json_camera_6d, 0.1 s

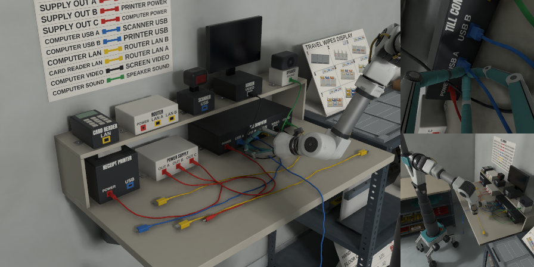R 163 41 1667, -65 1 76, 9 99 6, 2, tips 0 -11 200, 5 4 200, -5 2 198. Base. Camera 1621, -1 -91 -42
{"arm": {"position": [0.163, 0.041, 1.667], "rotation": [0.752, -0.108, 0.650, 0.091, 0.994, 0.061], "gripper": 0.002, "thumb": [0.000, -0.011, 0.200], "index": [0.005, 0.004, 0.200], "middle": [-0.005, 0.002, 0.198]}, "base": [0.000, 0.000, 0.000]}

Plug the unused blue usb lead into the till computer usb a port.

{"arm": {"position": [0.156, 0.039, 1.667], "rotation": [0.750, -0.110, 0.652, 0.087, 0.994, 0.068], "gripper": 0.007, "thumb": [0.000, 0.005, 0.195], "index": [0.000, -0.021, 0.193], "middle": [-0.003, 0.002, 0.197]}, "base": [0.000, 0.000, 0.000]}
